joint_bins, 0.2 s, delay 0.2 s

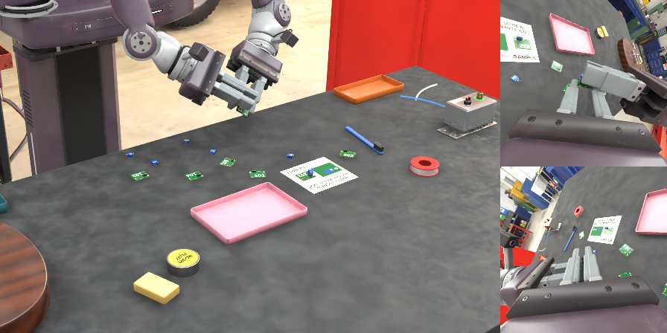R joints -6 35 34 90 124 47 57, 569 -2 992, 57 67 -48, 43 -74 -52, 9. L joints -4 29 48 77 108 45 69, 546 3 968, 45 -71 -55, -45 -71 55, 24. Torso joints 762. Camera 1608 -882 1585, -67 57 -48, 64 77 2

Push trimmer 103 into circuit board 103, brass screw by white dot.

128 128 128 128 127 128 129 119 128 128 128 128 128 128 128 1 128
